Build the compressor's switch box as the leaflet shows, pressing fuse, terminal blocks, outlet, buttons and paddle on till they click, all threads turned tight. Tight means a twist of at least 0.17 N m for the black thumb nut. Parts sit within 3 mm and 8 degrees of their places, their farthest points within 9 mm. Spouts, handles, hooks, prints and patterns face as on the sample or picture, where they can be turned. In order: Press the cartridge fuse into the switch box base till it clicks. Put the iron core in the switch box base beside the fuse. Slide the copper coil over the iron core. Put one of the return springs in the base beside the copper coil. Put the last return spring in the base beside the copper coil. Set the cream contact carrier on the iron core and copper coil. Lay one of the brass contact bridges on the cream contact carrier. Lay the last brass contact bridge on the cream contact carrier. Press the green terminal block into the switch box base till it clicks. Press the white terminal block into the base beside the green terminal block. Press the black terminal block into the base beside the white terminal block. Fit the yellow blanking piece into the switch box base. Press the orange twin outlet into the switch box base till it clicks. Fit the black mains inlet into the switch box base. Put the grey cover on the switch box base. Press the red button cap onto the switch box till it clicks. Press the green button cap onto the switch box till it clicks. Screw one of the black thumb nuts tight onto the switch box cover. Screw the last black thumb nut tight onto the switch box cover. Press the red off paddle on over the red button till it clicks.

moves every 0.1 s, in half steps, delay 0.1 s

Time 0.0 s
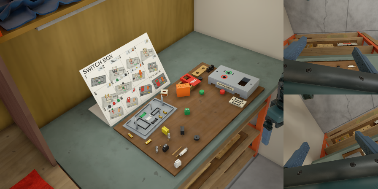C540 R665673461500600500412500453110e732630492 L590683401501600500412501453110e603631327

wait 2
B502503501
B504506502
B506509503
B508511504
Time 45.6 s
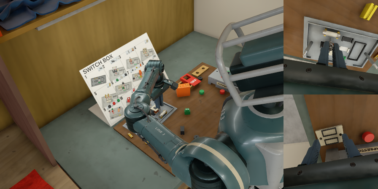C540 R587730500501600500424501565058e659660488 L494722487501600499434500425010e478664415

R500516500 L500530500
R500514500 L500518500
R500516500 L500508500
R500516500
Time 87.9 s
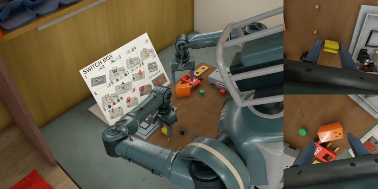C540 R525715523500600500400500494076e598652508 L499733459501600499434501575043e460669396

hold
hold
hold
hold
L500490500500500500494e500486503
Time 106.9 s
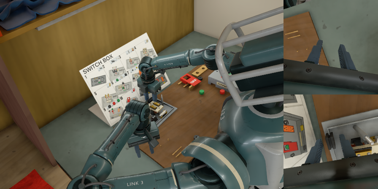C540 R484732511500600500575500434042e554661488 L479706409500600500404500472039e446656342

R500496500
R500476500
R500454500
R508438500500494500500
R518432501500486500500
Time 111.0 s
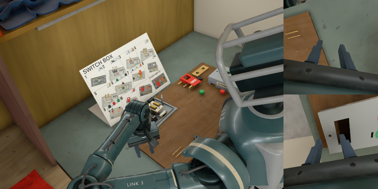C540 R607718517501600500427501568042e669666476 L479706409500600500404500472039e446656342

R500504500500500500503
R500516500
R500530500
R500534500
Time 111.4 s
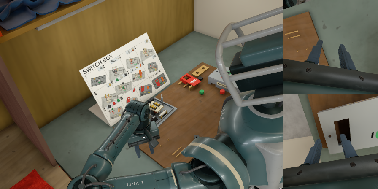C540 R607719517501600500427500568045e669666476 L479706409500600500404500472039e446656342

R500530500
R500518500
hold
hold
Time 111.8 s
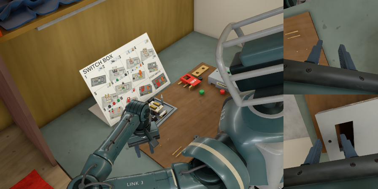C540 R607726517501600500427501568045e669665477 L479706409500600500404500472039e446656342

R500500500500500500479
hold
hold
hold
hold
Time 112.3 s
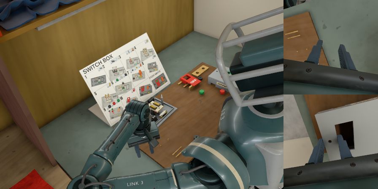C540 R607726517501600500427501568032e669665477 L479706409500600500404500472039e446656342

hold
R499496499
R500482500500500500490
R497464500
R489444497501504501500
R476430493501508501500
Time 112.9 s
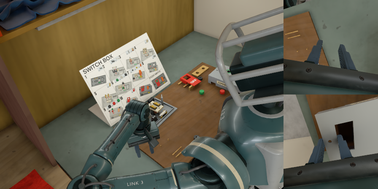C540 R607722517502600499427502569031e669665477 L479706409500600500404500472039e446656342

R452432484503516503500
R429440475503522503500
R416450471501526501500
R409458470501528501500
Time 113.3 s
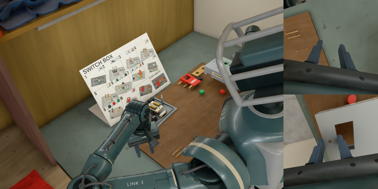C540 R597708514501600500436501577031e664662483 L479706409500600500404500472039e446656342

R405466469501528501500e433458555
R403472467500530503500e428452550
R405474469503530503500e423452545
R406478467503530503500e418454538
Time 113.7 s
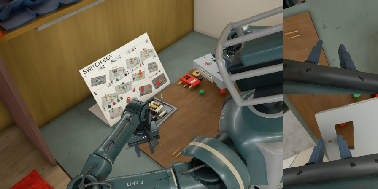C540 R575700507501600499455501589031e648652496 L479706409500600500404500472039e446656342

R403480467501530501500
R402482466501532501500
R402484466503532503500
R402486466503530503500
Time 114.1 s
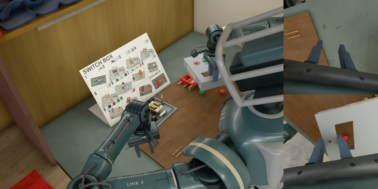C540 R554696499501600499477501597031e628642504 L479706409500600500404500472039e446656342

R403488467501530501500
R403490467501530501500e400472497
R403490467504530501500e399472489
R401490467504530501500e399478483
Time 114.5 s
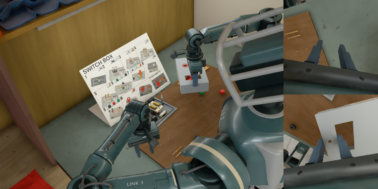C540 R532694492501600499501501600031e605636505 L479706409500600500404500472039e446656342

R403492467501530501500e402484477
R402494466501532501500
R402498466503532500500
R401498467504530501500
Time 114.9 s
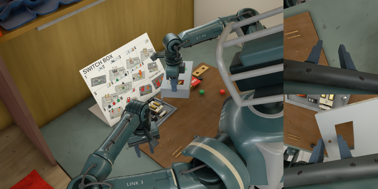C540 R510693484500600499525501597031e583633500 L479706409500600500404500472039e446656342

R403500467504530501500
R403504467503530500500
R403508467503530500500
R406512467503528500500
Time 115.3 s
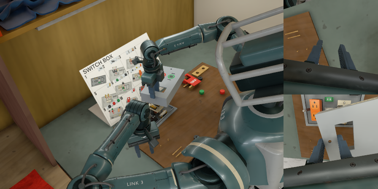C540 R488693476500600499547501588031e561635490 L479706409500600500404500472039e446656342

R418516473503526500500
R435522478503522500500
R460532489503514500500
R480542497503506500500
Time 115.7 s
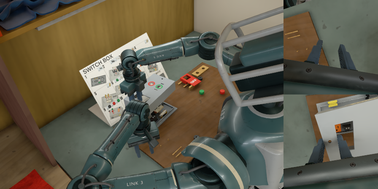C540 R470697470500600499564501577031e544641475 L479706409500600500404500472039e446656342

R494548503
R501552501
R503542503
R501528501
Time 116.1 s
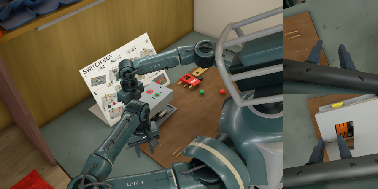C540 R467708469500600499566501575031e542647473 L479706409500600500404500472039e446656342

R503512500
R501504499
R501498501
R501498501503500497500
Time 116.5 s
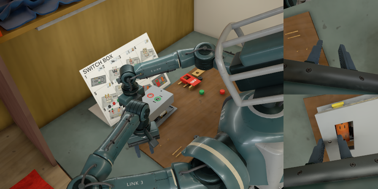C540 R467712469500600499566501575031e542649473 L479706409500600500404500472039e446656342

hold
hold
R500506500
R500514500503500497500
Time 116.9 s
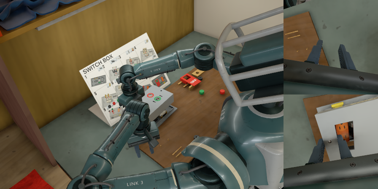C540 R467712469500600500566500575031e541649473 L479706409500600500404500472039e446656342

R500518500
R501516501
R503514500
R501508499
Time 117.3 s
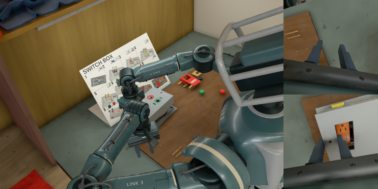C540 R467716469501600500566499575031e541652472 L479706409500600500404500472039e446656342

R503502497
hold
R500498503
R497500506
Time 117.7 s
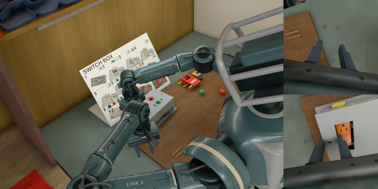C540 R467718469501600501566499575031e541652473 L479706409500600500404500472039e446656342

R499502501
R501502499
R503502500
R503502503
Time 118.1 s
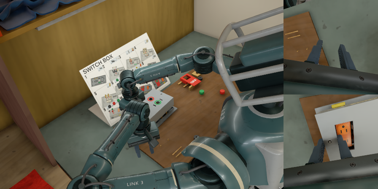C540 R467719469501600500566499575031e541653472 L479706409500600500404500472039e446656342

R501502501500500500500
R500502500
R500500500499502501500
R500498500497500503500
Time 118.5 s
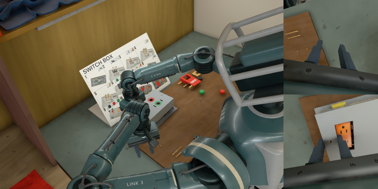C540 R467720469500600500566500575031e541653473 L479706409500600500404500472039e446656342

R503498500497500503500
hold
hold
hold
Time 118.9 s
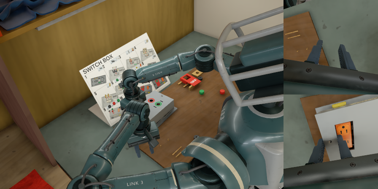C540 R467719469498600497566504575031e542653475 L479706409500600500404500472039e446656342

R501502501500500500510
R501502501500500500506
hold
hold
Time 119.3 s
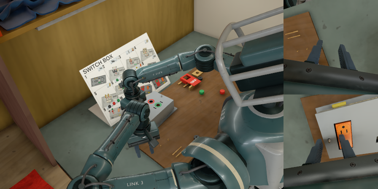C540 R467719470497600497566504575037e543653475 L479706409500600500404500472039e446656342

R503490500
R504470501
R521452510500498500500
R548446522
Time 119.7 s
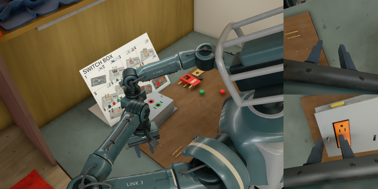C540 R468716470498600497566504575037e543651476 L479706409500600500404500472039e446656342

R573452534500498500500e566446561 L500500500
R585464539500496497500
R591474541500496497500
R592482543500496500500
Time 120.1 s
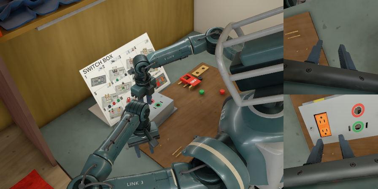C540 R482706476498600498565503576037e556641488 L479706409500600500404500472039e446656342

R595488543500496500500
R595492543500494497500
R595496543
R594498544500496497500
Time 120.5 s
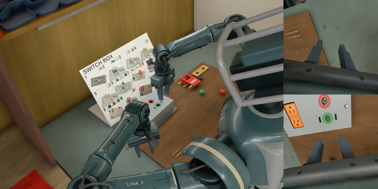C540 R503703486498600498562502579037e577636499 L479706409500600500404500472039e446656342

R594502544501496499500
R594506544501494499500
R594508544e595504512
R594510541500496497500
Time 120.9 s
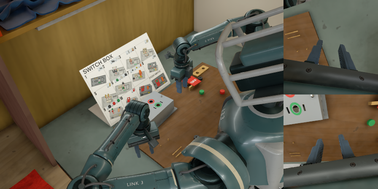C540 R524703496499600499559501581037e598637505 L479706409500600500404500472039e446656342

R592514543501496499500
R592518543501496499500
R591520541501496499500
R591526541501496499500
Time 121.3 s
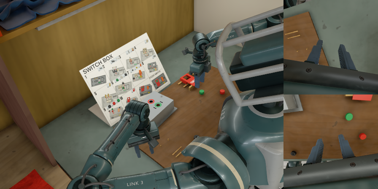C540 R547707506499600500556500583037e624643505 L479706409500600500404500472039e446656342

R587534540500496497500
R583542539500496497500
R570546532500496500500
R554550525
